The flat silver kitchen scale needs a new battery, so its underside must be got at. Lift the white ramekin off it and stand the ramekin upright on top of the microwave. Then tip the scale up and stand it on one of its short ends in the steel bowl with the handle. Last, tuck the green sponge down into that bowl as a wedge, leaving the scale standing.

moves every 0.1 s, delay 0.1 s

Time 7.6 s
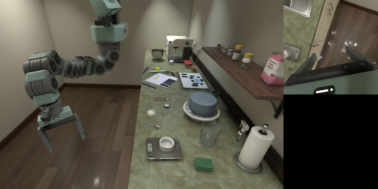C530 R423629365515598491414509449110e404567424

hold
B500499502
B499498507
B498495513
B498492520
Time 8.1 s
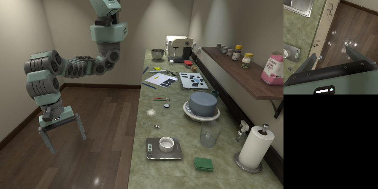C530 R426629365516598492416509447110e405567423

B497490527
B496488533
B496485539
B495483545
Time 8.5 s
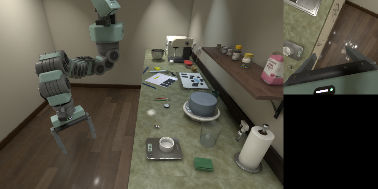C530 R439629366516598493421509439110e413567422

B495481550
B494479555
B494477560
B493475565
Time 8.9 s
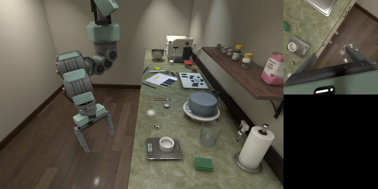C530 R461629370517598496433509427110e426567421

B493474568
B493473572
B493471575
B493470577
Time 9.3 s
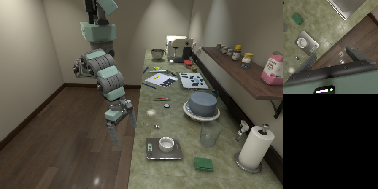C530 R489629382518598500451509413110e442567423

B492470579
B492469581
B492469582
B493469582
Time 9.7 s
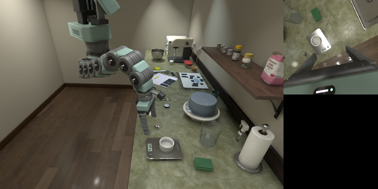C530 R518629405517598505477509403110e460567430

B493469582
B492469581
B492469580
B492470578
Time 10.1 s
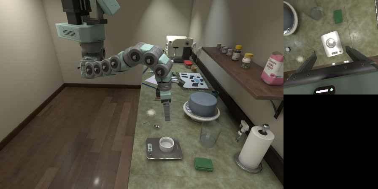C530 R536629428515598509499509400110e476567442

B493471576
B493472573
B493473570
B493475566
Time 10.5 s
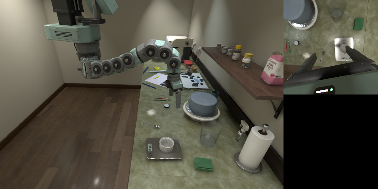C530 R550629458512598512524509403110e487567455

B494477561
B494479556
B495480552
B495482547
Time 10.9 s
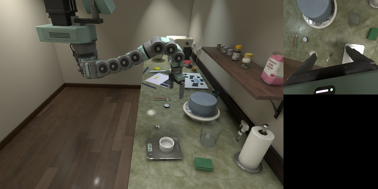C530 R554629478510598514539509408110e493567467

B496485541
B496487535
B497489529
B497492522
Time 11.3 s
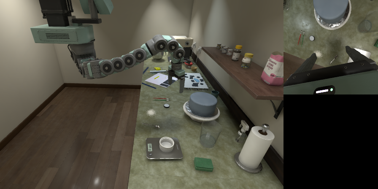C530 R555629493509598515549509413110e496567475

B498494515
B499496509
hold
hold
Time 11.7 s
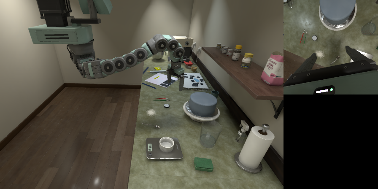C530 R556629497508598515552509415110e497567477

hold
R500499500
R500496500e500495500
R500489500e500489500
R500483500e500483500
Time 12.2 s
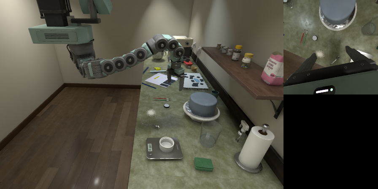C530 R556626497508598515552509415110e497565477

R500478500e500478500
R500473500e500474500
R500470500e501472500
R500472500e501474500
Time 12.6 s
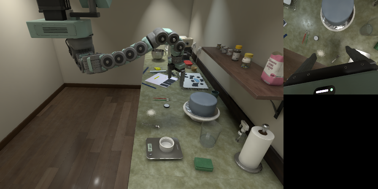C530 R555615497509598516552509415110e497554477

R500477500e500476500
R500479500e500477500
R500477499e501477500
R500477500e500477500
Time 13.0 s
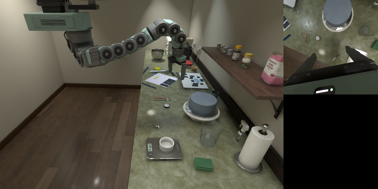C530 R556606497508598515552509415110e497544477

R500477500e500477500
R500478500e500478500
R500479500e500479500
R500483500e500481500
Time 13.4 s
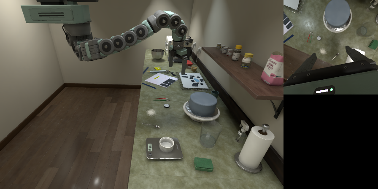C530 R556596497508598515552509415110e497534477

R500488499e499486499
R500494500
hold
hold
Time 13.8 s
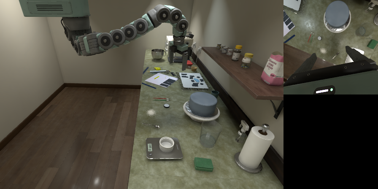C530 R556592497508598515552509415110e497531477

hold
hold
R506502500502500497500
R514504500504501493500
